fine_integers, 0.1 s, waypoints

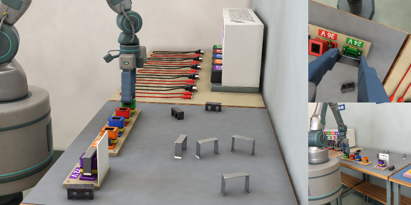R 438 0 68, 0 0 -100, 40 92 0, 54. Camera 152 -1392 481, 25 92 -29, 97 -26 0
43842,43,6841,6331,30745,24,5435

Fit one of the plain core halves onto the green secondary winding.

43833,11,6005,6125,30721,-12,3022
